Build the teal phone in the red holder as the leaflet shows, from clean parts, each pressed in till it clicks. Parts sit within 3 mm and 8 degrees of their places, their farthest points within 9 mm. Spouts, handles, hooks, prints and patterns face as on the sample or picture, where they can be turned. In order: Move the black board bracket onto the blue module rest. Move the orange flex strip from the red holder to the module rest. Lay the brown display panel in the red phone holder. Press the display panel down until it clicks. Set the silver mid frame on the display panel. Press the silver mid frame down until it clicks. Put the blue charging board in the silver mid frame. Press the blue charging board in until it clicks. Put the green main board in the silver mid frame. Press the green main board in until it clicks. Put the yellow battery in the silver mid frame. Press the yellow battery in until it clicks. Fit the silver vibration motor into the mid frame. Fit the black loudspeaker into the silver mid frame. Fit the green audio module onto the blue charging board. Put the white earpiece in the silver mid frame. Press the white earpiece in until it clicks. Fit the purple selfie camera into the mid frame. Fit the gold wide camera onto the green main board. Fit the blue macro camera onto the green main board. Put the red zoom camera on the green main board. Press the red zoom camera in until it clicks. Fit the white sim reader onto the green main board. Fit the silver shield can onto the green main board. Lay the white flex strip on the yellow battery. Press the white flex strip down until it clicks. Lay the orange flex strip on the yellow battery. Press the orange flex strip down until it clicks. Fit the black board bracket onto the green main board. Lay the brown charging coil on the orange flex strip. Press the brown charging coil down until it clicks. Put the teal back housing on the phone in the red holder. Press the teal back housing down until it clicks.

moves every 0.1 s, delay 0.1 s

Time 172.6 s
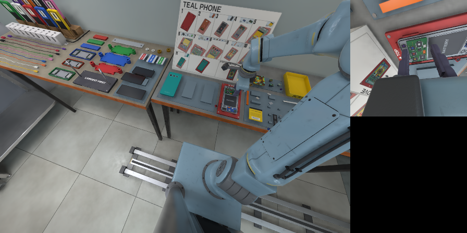C562 R575616352499600500469500405042e571519284

R491501490
R494502494
R497504498
R500507500e505502503
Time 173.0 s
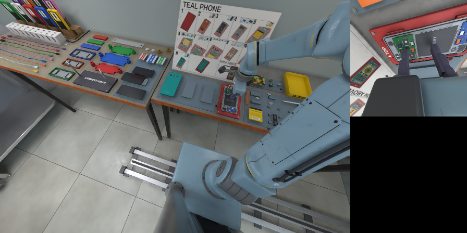C562 R571616348500600500469500405042e569518282

R500506500e505502503
R501505500e503502502
hold
hold
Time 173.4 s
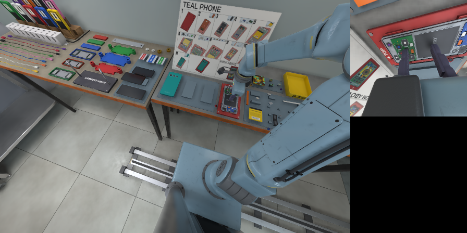C562 R571617348500600500469500405042e570518282

hold
R500508499
R500510499
R500510499
hold
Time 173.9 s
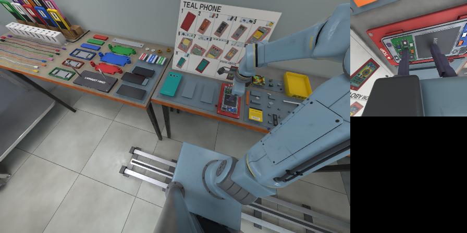C562 R571618348500600501469501405042e570518282

hold
R500501499
R501492499499499500520
R502485496499493500500
R504482491500485500500
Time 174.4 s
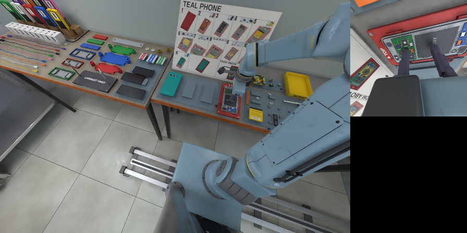C562 R571616347500600500470500405042e569518281

R508487485500476500500
R510492479500469500500
R511497478500465500500
R511498476500463500500
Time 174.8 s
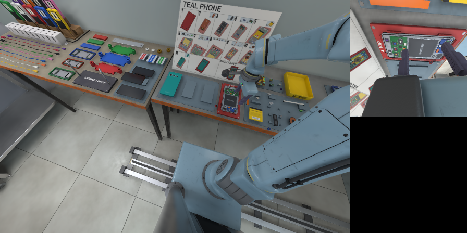C562 R574611341500600500504500400062e567515273

R512500476499462500500
R512500476500462500500
R512501476500462500500
R511501476500463500500
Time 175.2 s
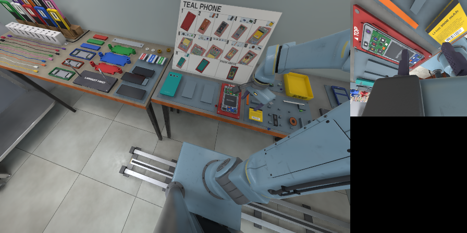C562 R579610331499600500557500418062e563513265

R510501479500466500500
R509501481500469499500
R506502485499477500500
R504503491499485500500
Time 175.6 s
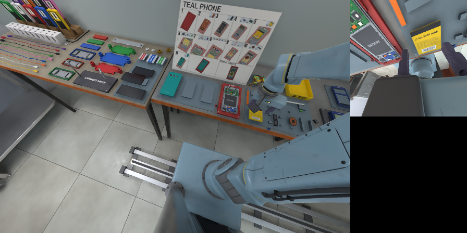C562 R583611322499600500588501452062e559512260

R503503496500492500500
R501501498
hold
hold
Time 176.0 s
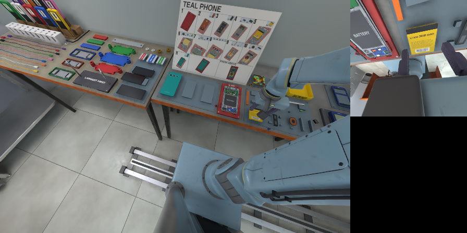C562 R585612319499600500596501471062e558512259

hold
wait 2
R500505501
R500510501
R500511500500501499500
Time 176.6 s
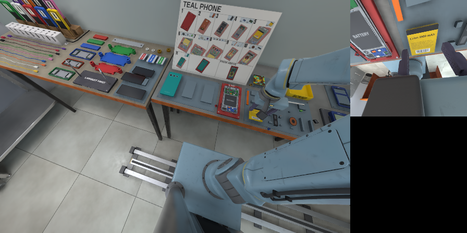C562 R585613319499600500596500471062e559512260

R500509500
R500507500
R500507500
R500505500
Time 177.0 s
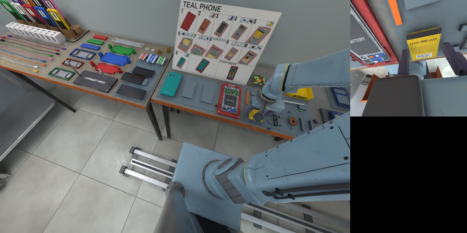C562 R585617319500600500595500470062e561512262

R500504500
hold
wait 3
R500499500
hold
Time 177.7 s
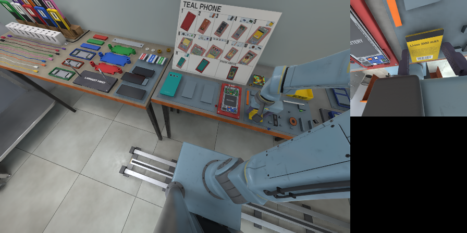C562 R585618319500600500595500470062e562513263

hold
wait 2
R500501500
hold
hold
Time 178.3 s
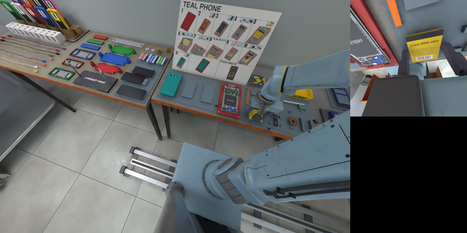C562 R585618319500600500595500470062e562513263

hold
R500500500500500500491
hold
hold
R500500500500500500492
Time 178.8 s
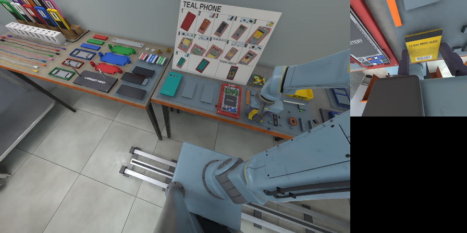C562 R585618319500600500595499470057e562513263

hold
hold
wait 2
R500493500500500500504
R498486501
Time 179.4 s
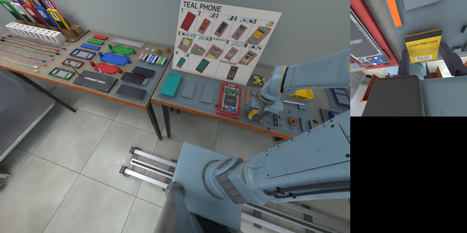C562 R585618319500600500595499470057e562513263

R491484507
R482485515
R471491523
R463497529
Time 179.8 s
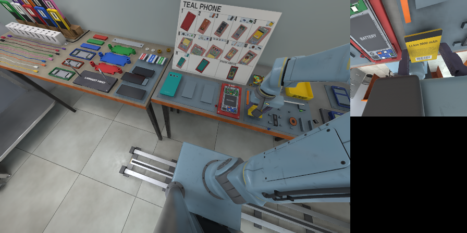C562 R581612322501600500595499470057e559512261

R462501530
R465503527501500501500e514504520
R473506521
R484508513
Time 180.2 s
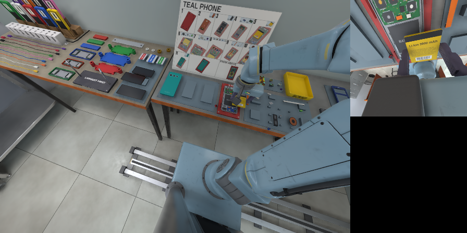C562 R565612334501600500595499470057e563513268

R492505506
hold
hold
hold
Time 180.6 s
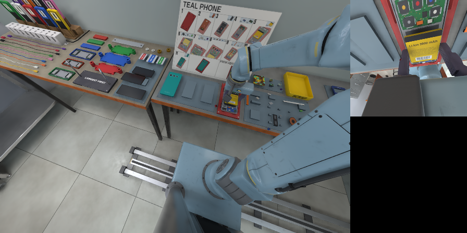C562 R560614338500600500595500470057e565515272

hold
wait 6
R501504499
R501507499500499500500
R500507500
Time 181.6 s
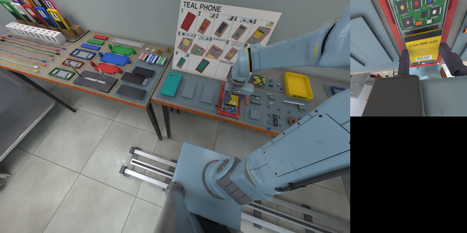C562 R560615337500600500595500470057e565515272

R500505500
R500502500500500499500
hold
R500500500
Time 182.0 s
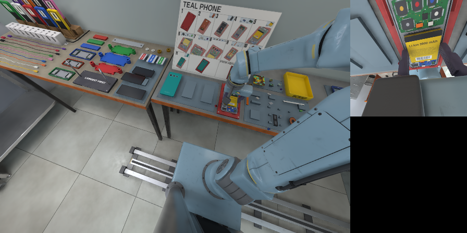C562 R560617337500600500596500471057e566515274

hold
hold
R500501500
R500502500
R500504499
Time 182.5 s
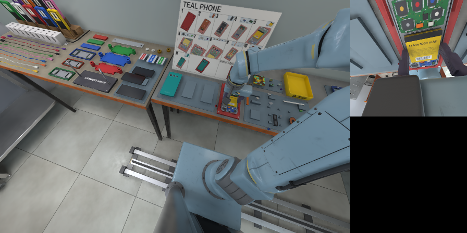C562 R560617337501600500596500471057e566515274

R500505499
hold
hold
R499508499
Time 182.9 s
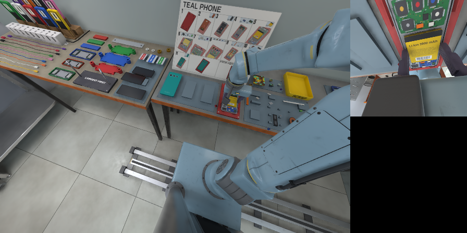C562 R560618337501600500596499471057e566515275

R498510499
hold
R499510498
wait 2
R499506499499500502510
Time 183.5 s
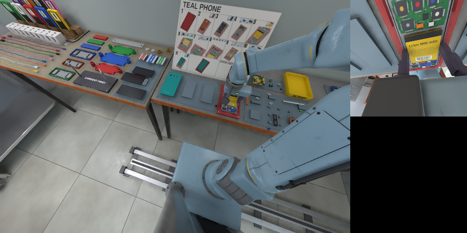C562 R560618338502600501596498471057e566515275

R500502500499500502505
R500501500
R499500500
hold
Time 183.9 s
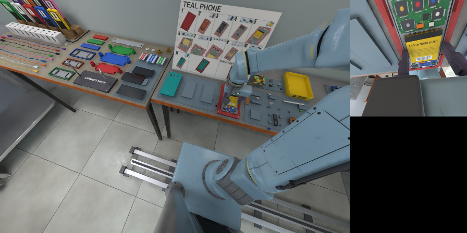C562 R560618337501600500596499471062e566515275

hold
hold
R500495500
R501491500
R510494497
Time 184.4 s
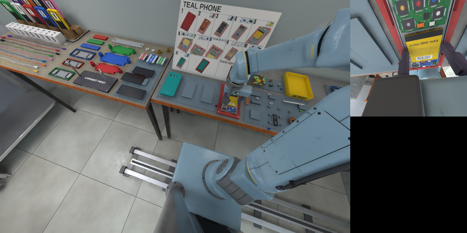C562 R560617337500600500596500471062e566515274

R519499495
R520501494
R515501495
R509503497
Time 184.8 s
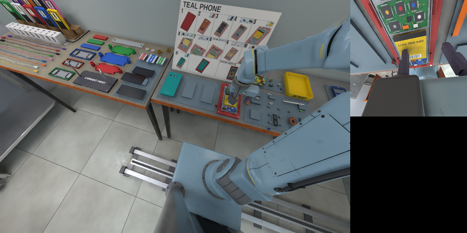C562 R565616336500600500596500471062e566515271

R503505499
R500509499
R499511499
R499511498
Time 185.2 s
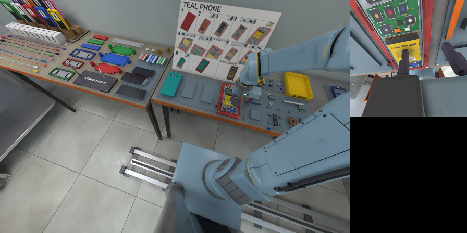C562 R569617335500600500596500471062e567515272

R500511498
hold
hold
R500502499
R501493499499499500460
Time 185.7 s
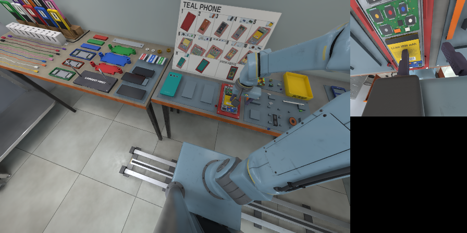C562 R569617335500600501596500471062e567515272

R507486497499492500460
R515483494500483500460
R524488491500474500467
R529493488500469500500
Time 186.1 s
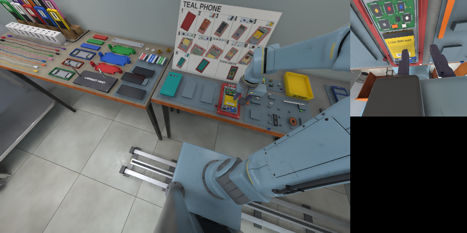C562 R572612334500600500599500483034e565514268

R532497488500466500500
R532499487500465499500
R533500487500464499500
R532500487500463500500
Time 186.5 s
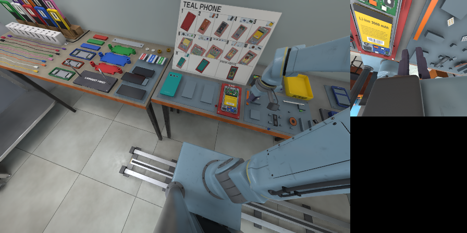C562 R586610328500600500594500533014e566513264

R534500487500462500500
R535501487500462500500e515502495
R535501486500461500500
R536502486500461500500
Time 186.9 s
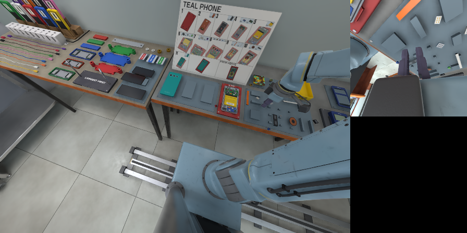C562 R600610323500600500562500579014e571514263

R536502486500461500500
R534503487500462500500
R531504488500465499500
R524506491500473500500
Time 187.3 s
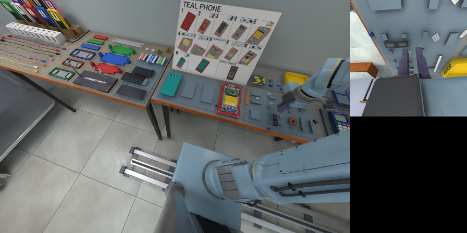C562 R616611317500600500507500600014e579515260

R516507494500482500500
R508506497500491500500
hold
hold
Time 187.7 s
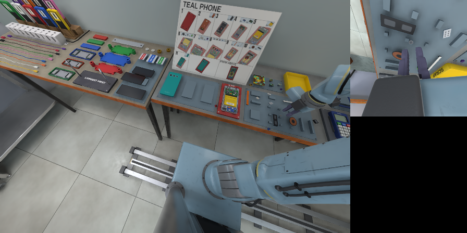C562 R624614314500600500478500598014e585517259

hold
hold
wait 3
R499504500
R499508500
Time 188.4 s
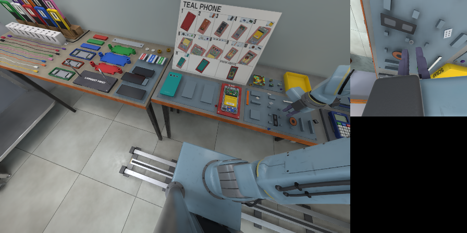C562 R624614314500600500478500598014e585517259

R499509501
R500508501
R500507500
R500507500
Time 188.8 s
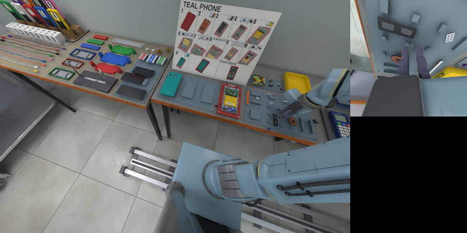C562 R623618314500600500478500598014e587518260

R500505500
R500503500
R500502500
hold
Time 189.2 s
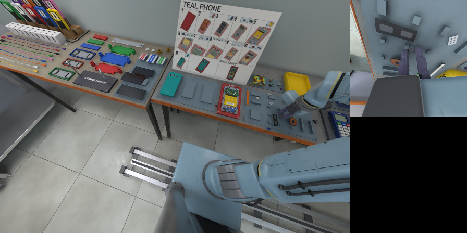C562 R624620314500600500478500598014e589519261

hold
hold
R500500500500500500486
hold
hold
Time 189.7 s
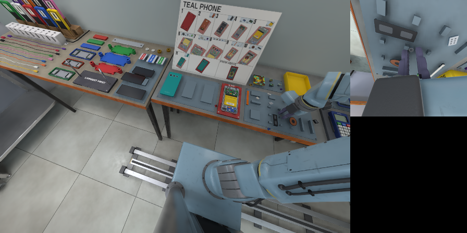C562 R624620314500600500478500598013e589519261

hold
hold
hold
hold
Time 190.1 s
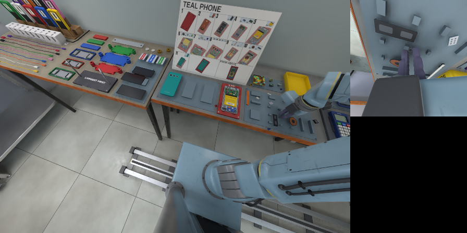C562 R624620314500600500478500598008e589519261

hold
R500493500
R498486500500501500500
R491481501500508500500
R482481504500517500500
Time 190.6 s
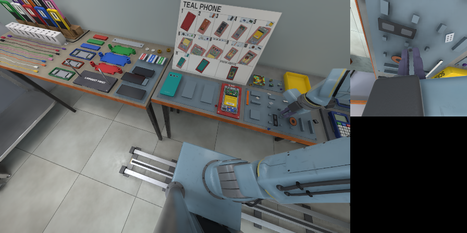C562 R623616314500600500480500598008e586518260

R470485506500527500500
R461492508500535500500
R456496509500539500500
R455498509500540500500
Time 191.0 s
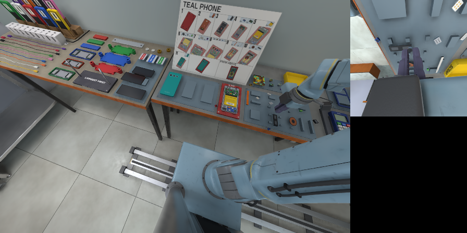C562 R609611317500600500524500597008e574514260

R456499508500540500500
R457500508500539500500
R459501508500537500500
R460501508500536501500
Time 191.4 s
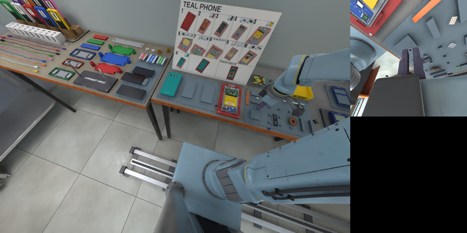C562 R589610320501600500575500567008e562512260

R462501508500536501500
R463501508500535500500
R462502508500534500500
R463503507500533500500
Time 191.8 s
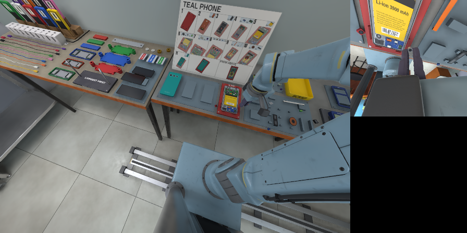C562 R572611324501600500598500519008e557512260

R465504507501533500500
R472505506501526501500
R480507504500518501500
R489506502500510501500
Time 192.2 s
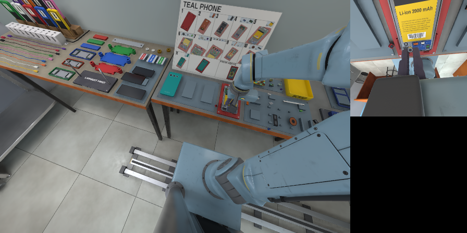C562 R558613326500600500597500477008e556512261

R496502501500504500500
R500500500
hold
hold
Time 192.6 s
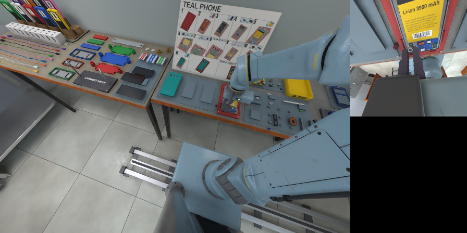C562 R557614327500600500596500471008e557512263

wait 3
R500504499
R501507499e509501504
R501507499
R501505499
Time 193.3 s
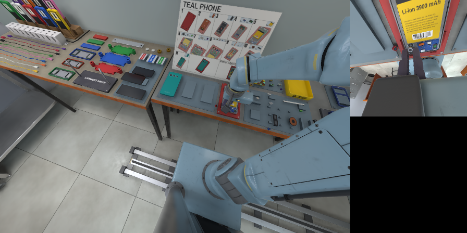C562 R557616326500600500596500471008e559513263

hold
hold
hold
R500501501
R500502501
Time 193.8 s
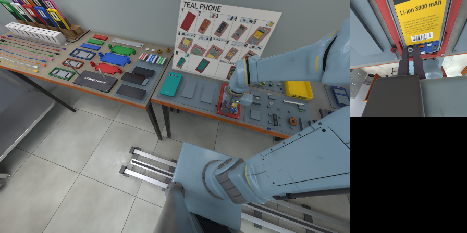C562 R557617326500600500596500471008e560513264

R500504500
R500505499
hold
hold
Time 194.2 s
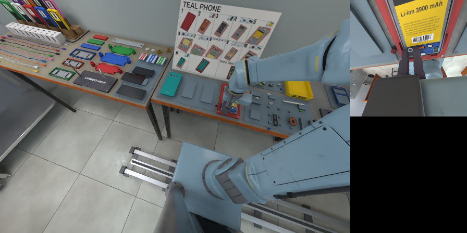C562 R557618326501600500596500471008e561513265

hold
R500502500499500501510
R500501500499501501505
R499500500
R500500500500500500500
